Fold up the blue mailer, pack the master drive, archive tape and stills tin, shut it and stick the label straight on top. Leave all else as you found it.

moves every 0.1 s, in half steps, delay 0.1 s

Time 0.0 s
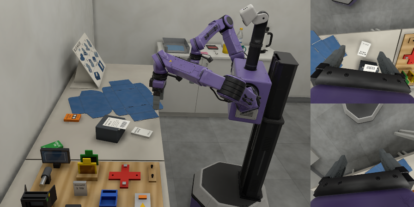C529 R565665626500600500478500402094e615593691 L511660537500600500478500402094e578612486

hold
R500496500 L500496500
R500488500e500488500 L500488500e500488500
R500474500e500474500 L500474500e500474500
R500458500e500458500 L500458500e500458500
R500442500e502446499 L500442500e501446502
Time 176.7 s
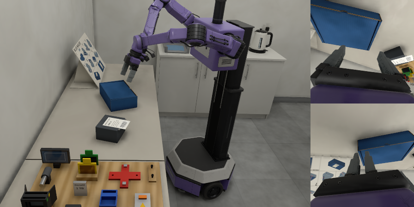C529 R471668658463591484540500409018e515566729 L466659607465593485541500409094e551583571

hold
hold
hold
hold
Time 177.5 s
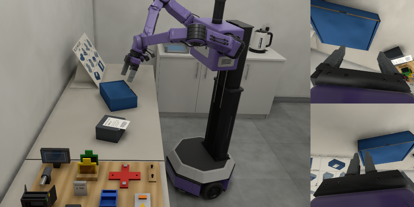C529 R471668658463591484540500409018e515566729 L466659607466593485541500409094e552583570

hold
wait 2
L501502502
L508510504505498497500
L520524511516494491500e503520483
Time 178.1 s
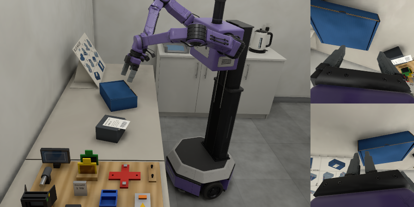C529 R472667658463591484540500409018e515566729 L466659606466593485541500409094e552583570

L538544520530486484500e507534471
L558564531546476476500e512548458
L577578542562466467500e521568442
L594582552578456459500e530582431
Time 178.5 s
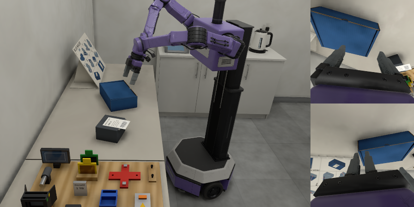C529 R472668658463591484540500409018e515566730 L472665610474597497548510413094e553589565

L607576560590446451500e545598421
L615564562600434441500e558604419
L613544556607422434500e578612415
L606520541613412428500e599614415
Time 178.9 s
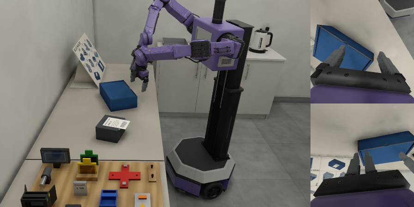C529 R472668658463591484540500409018e515566730 L488677618494593537575529440094e560603553

L593498519616402421500e625616417
L576480484615394416500e644602423
L562470445612388412500e662586433
L547468402608384409500e675562443
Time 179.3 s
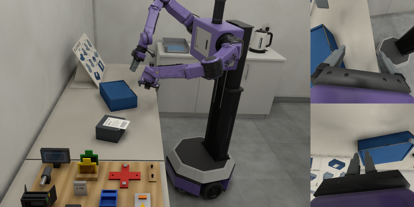C529 R472667658463591484540500409018e515566730 L502677621494558581599511499094e579619541

L540472364602382408500e685536456
L539480330596382410500e684508468
L544490305587384411500e678478480
L552498292581388416500e663446490
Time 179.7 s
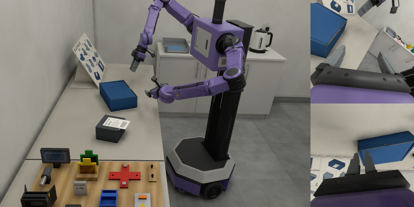C529 R472667658463591484540500409018e515566730 L508673602459522589575453546094e607623535

L561504288571394420500e643420499
L568508296563400425500e620402505
Re500502500 L572508308555408431500e593390512
L572508329546416437500e567388517
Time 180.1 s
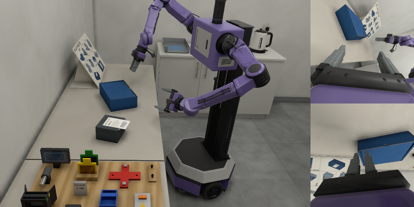C529 R472668658463591484540500409018e515566730 L517674571424519562518414548094e627610535

L571506352539426444500e544386518
L565504378534436450500e522394519
L556502401527446458500e508402519
L546502422522456465500e497416517
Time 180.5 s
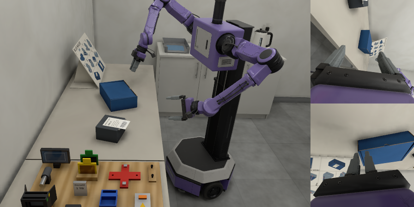C529 R472667658463591484540500409018e515566729 L527674549412533535476407527094e633594538

L535500442517464472500e491432516
L527500458513474479500e489448512
L518500473507482485500
hold
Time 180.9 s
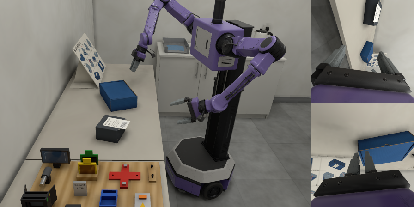C529 R472668658463591484540500408018e515566730 L533675539413543522458410513094e631585540

L505500494502496496500
L502500499
hold
hold
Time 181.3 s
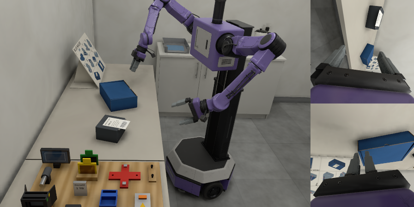C529 R472667658463591484540500409018e515566730 L533675538413545520456411510094e631584540

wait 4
L499500503
hold
hold
hold
L500500500
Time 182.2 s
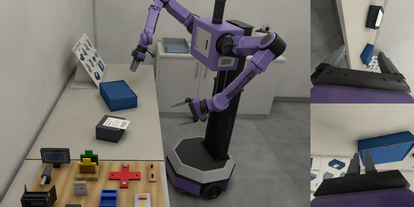C529 R472668658463591484540500409018e515566730 L533675538413545520456411510094e631584540

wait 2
R500496500 L500496500
R500484500e500484500 L500484500e500484500
R500464500e501466502 L500466500e500464500
R500444500e502448503 L500446500e499446503
R501434502e503440505 L501434502e501436504
R501436502e502440503 L501434502e501436502
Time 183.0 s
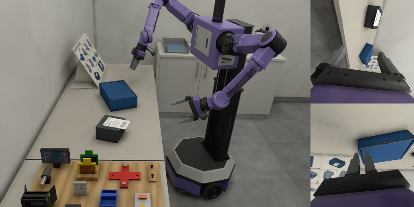C529 R472662658463591484540500408018e515560730 L533670538413545520456411510094e631577541

R501436502e501438502 L500434500e501436502
R500444500e499440498 L500444500e499442498
R500456500e497448495 L499456498e497454495
L500476500
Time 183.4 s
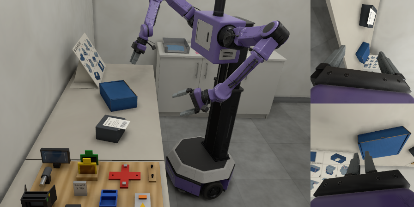C529 R472653658463591484540500409018e515551730 L533660538413545520456411510094e631568541

hold
hold
hold
hold
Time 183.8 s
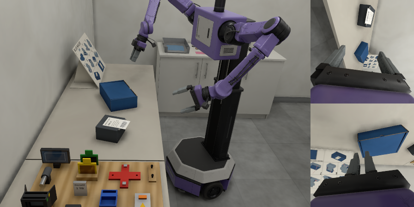C529 R472651658463591484540500409018e515549730 L533658538413545520456411510094e631567540

B503500500
B514500500
B530500500
B546500499
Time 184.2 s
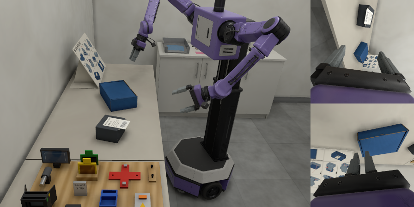C529 R468649657462591483540500409018e510549728 L530657537413545520456411510094e626567539

B556500499
B559500498
B556500499
B547500499
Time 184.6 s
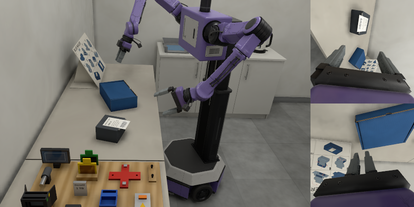C529 R444651650463592484540500408018e489549722 L505658530414546521455411510094e604567532

B533500500
B516500500
hold
hold
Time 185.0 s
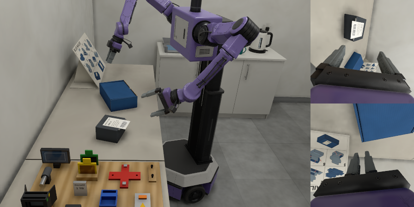C529 R436651648463592484540500408018e480549719 L497658528414546521455411510094e595567530

hold
hold
hold
hold
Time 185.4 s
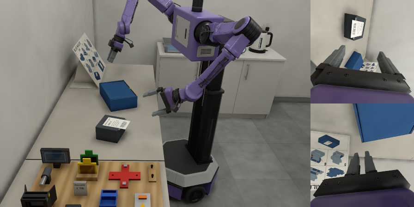C529 R437651648463591484540500408018e480549719 L498658528413545521456411510094e596567530

hold
R503498501
hold
hold
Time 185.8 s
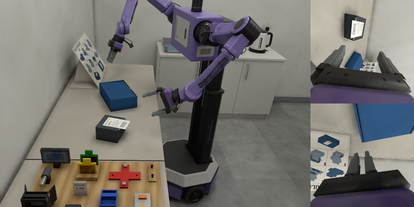C529 R437650648463591484540500408018e480549719 L498658528413545521456411510094e596567530

hold
L469500490500500500460
L442498479500500500460
L414498469500500500460
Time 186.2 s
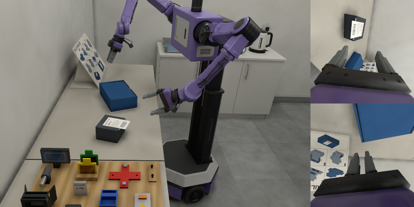C529 R437650648463591484540500408018e480549719 L495658527413545521456411510054e595568529

L409500466500500500476e477566477
L428500472e486556483
hold
hold
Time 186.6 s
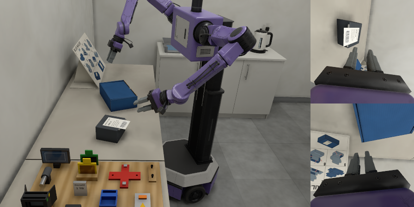C529 R437651648463591484540500408018e480549719 L483658523414545521456411510030e592577526

hold
hold
hold
L501530497503500515500
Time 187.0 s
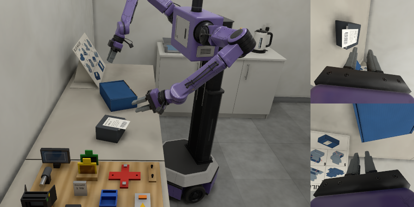C529 R437650648463591484540500408018e480549719 L483658523413545521456411510030e592578526

L502558499506500530500
L504586499511500544500
L503594501511500548500
L502592499510500546500
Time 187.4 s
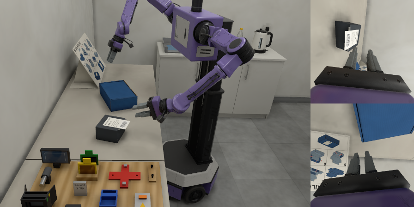C529 R437650648463591484540500408018e480549719 L483667522407529523472404506030e592592525

L497582502508500540500
L485574506505500528500
L471566510504500519500
L457550512
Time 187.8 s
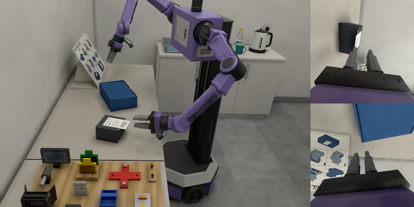C529 R437650648463591484540500408018e480549719 L482679523404511524490401503030e587610527

L449536513
L449520513
L452510511
L467502508
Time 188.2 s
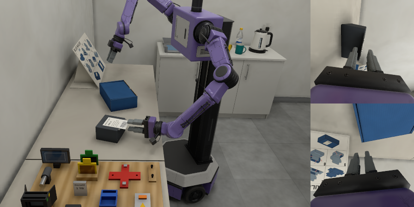C529 R437651648463591484540500408018e480549719 L474684525403508524492400502030e582619529

hold
hold
hold
hold
L500500500500500500470
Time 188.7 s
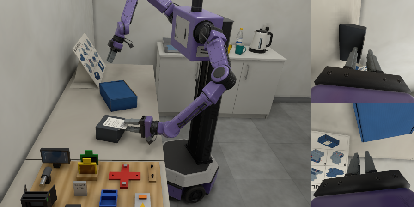C529 R437651648463591484540500408018e480549719 L472684525403508524492400502030e581619529

hold
hold
hold
hold
